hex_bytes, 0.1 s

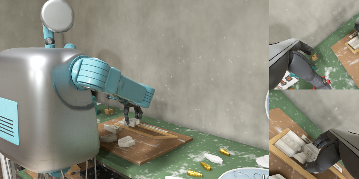R -30 520 1539, 1 100 1, 72 -1 69, 49, tips 15 13 124, 21 77 126, 4 77 126. L -263 335 1633, 0 100 0, -66 0 -75, 96, tips 15 12 123, 21 -106 124, 4 -106 125. Base. Camera 574, -1 22 98, 100 4 0

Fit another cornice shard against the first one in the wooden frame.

7FF80282D800800800A58800800800800800800800800800800800800800800800000800800800800800800800800800800800800
